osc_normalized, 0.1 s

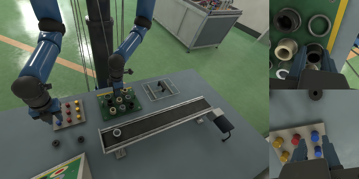R 435 -266 65, 0 0 -100, 13 -99 0, 32. L 307 33 36, 0 0 -100, -99 -13 0, 31. Base. Camera 754 -46 614, -59 26 -76, 26 96 12

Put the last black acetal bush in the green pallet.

[0.000, 0.000, 0.000, 0.000, 0.000, 0.000, 0.32, 0.000, 0.000, 0.000, 0.000, 0.000, 0.000, 0.03, 0.000, 0.000, 0.000]
